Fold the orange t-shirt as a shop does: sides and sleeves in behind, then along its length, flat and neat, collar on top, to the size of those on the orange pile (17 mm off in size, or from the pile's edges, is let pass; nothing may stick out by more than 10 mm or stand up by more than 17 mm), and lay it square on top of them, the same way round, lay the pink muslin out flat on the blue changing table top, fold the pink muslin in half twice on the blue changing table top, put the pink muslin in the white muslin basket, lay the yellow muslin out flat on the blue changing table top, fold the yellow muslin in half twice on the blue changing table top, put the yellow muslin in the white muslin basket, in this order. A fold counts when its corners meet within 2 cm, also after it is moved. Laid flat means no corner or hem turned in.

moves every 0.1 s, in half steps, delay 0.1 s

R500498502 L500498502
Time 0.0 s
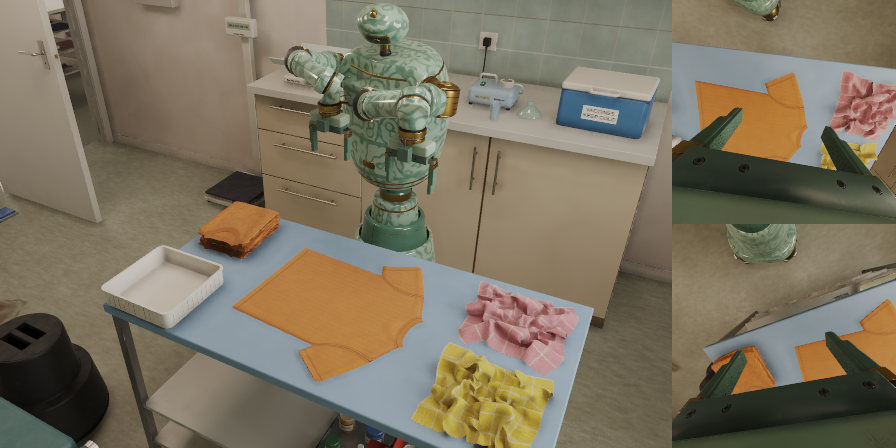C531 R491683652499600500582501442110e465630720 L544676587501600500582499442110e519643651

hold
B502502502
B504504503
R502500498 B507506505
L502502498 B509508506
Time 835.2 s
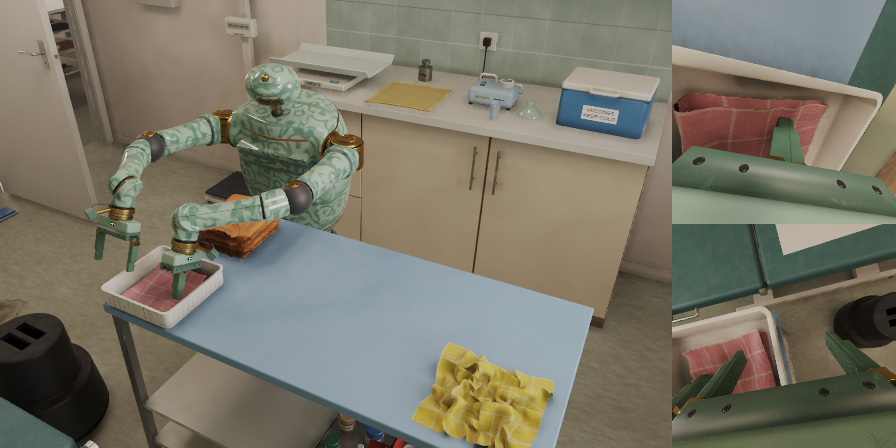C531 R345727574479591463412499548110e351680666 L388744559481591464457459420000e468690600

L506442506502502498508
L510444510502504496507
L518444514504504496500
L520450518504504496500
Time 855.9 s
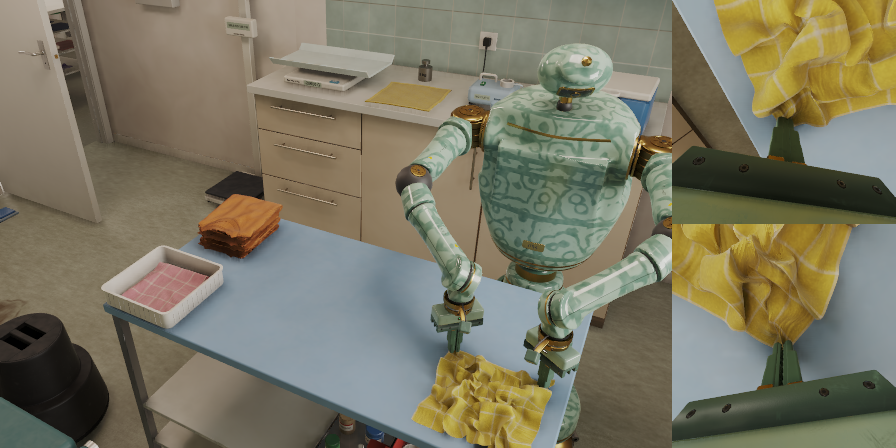C531 R567746512500600500403500477002e545668577 L612746483501600500452501588000e674666509

R500506502 L502508500
hold
hold
L502506500
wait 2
R500508500 L502508500
hold
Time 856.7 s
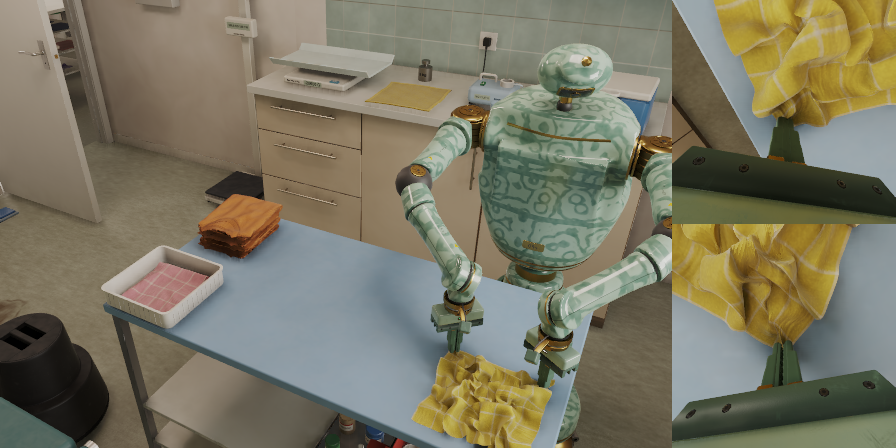C531 R567746512500600500403500477002e545668577 L612746483501600500452501588000e674666509

R500506502 L502506500
hold
L502508500
hold
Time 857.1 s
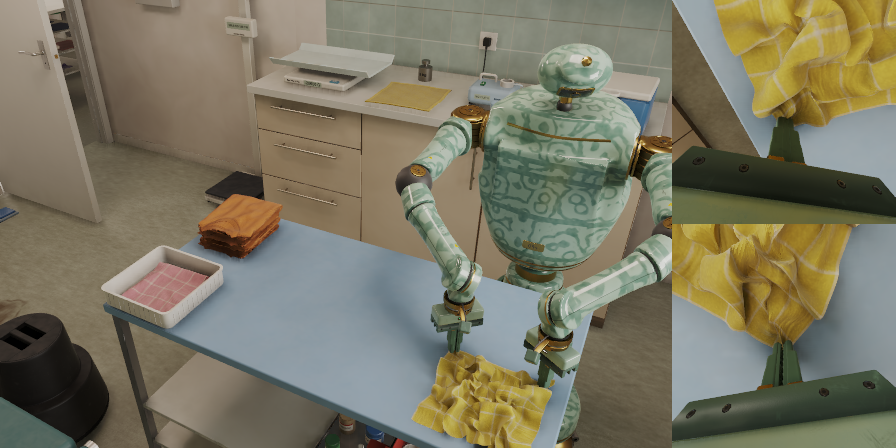C531 R567746512500600500403500477002e545668577 L612746483501600500452501588000e674666509

hold
R500508500 L502506500
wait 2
R500506502 L502508500
hold
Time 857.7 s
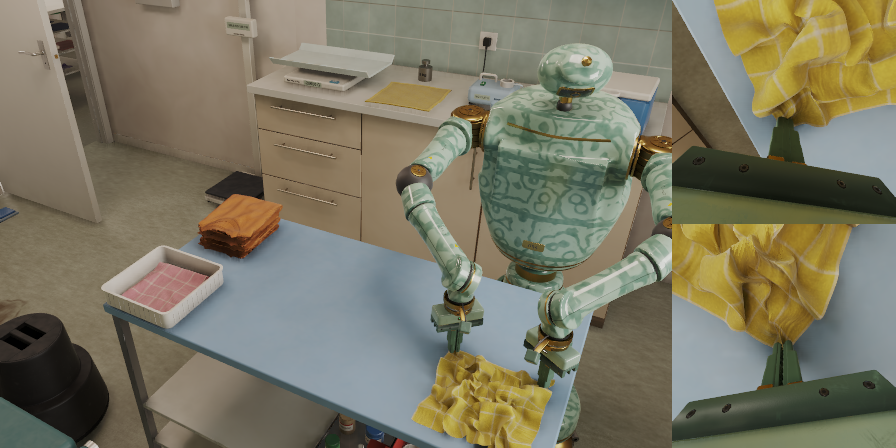C531 R567746512500600500403500477002e545668577 L612746483501600500452501588000e674666509

hold
L502506500
hold
R500508500
L502508500
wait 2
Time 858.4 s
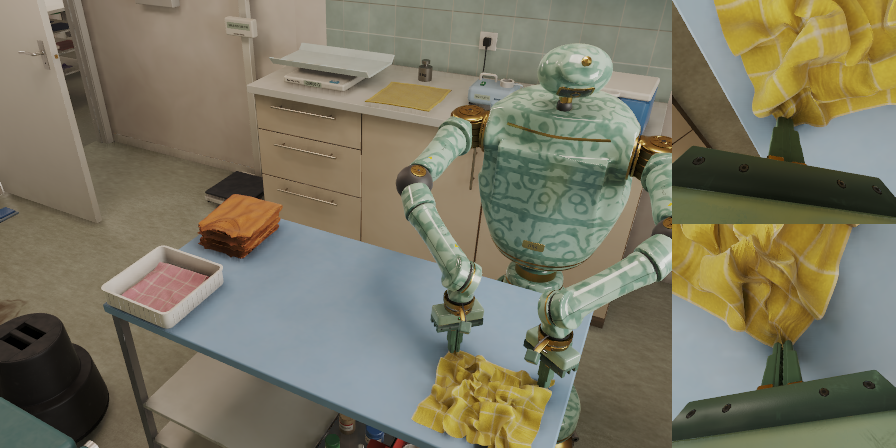C531 R567746512500600500403500477002e545668577 L612746483501600500452501588000e674666509

L502506500500500500512
hold
hold
hold
L502506498500500498510
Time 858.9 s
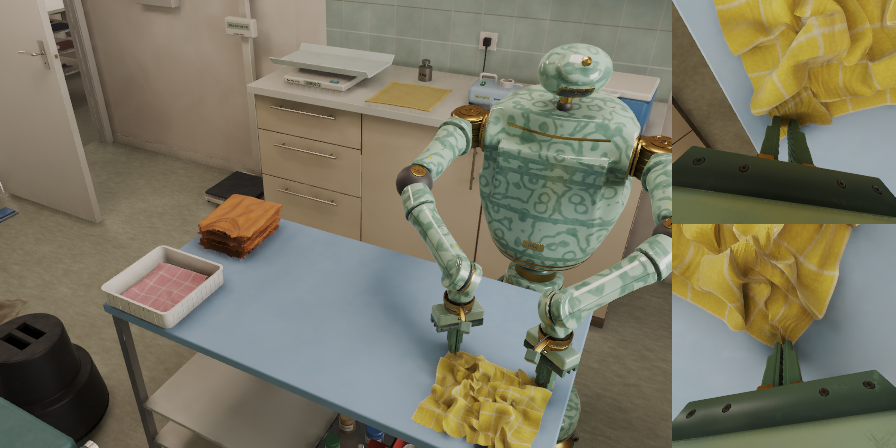C531 R567746512500600500403500477002e545668577 L612746483501600500452501588012e674666509

hold
hold
L502504500
L502504500500500500510
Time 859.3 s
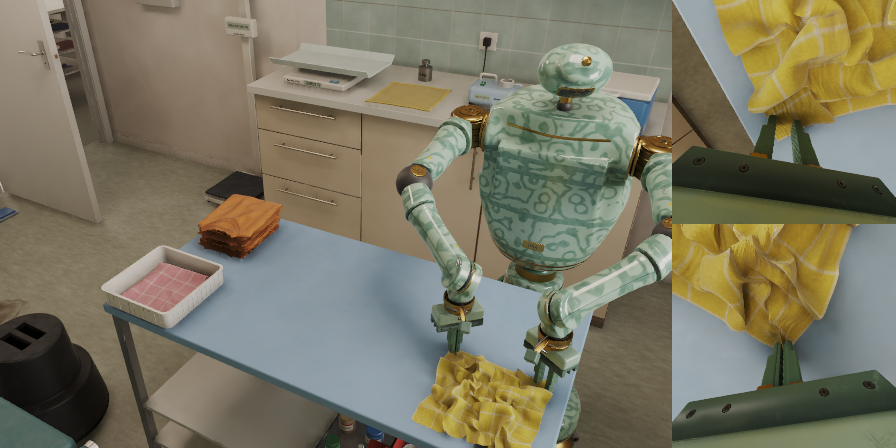C531 R567746512500600500403500477002e545668577 L612746483501600500452501588022e674666509

R500506502
hold
hold
L500504498500498500505
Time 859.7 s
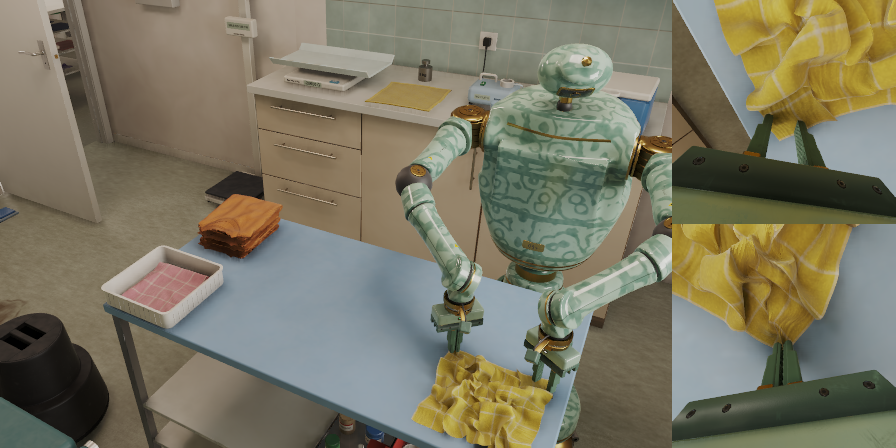C531 R567746512500600500403500477002e545668577 L612746483501600500452501588032e674666509

hold
hold
hold
L502488500500496500497
L502478502500492500500
